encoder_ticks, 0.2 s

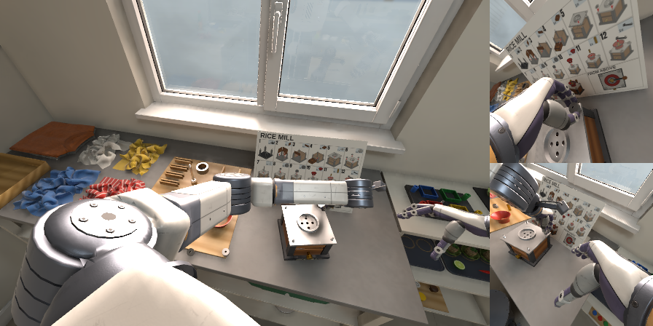R joints 54 21 -39 59 82 -78 -26, 632 -102 223, -34 26 -90, 61 79 0, 96, tips 15 -12 123, 21 106 124, 4 106 125, -13 107 122, -28 104 102. L joints 51 16 -64 74 15 -101 104, 619 152 130, 0 0 -100, -52 -86 0, 17, tips 15 -31 124, 24 -64 125, 6 -63 124, -10 -40 61, -21 -39 55. Torso joints 889. Base. Camera 110 56 754, 53 49 -69, 68 -74 0
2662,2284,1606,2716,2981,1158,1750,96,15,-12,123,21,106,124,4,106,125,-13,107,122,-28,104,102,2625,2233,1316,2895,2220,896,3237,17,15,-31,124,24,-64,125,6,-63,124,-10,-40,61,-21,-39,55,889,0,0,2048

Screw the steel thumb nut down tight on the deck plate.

2664,2284,1606,2716,2980,1157,1752,96,15,-12,123,21,106,124,4,106,125,-13,107,122,-28,104,102,2627,2358,1258,3031,2266,1101,3004,2,17,-51,116,23,-55,122,6,-56,121,-10,-40,58,-21,-39,53,887,0,0,2048
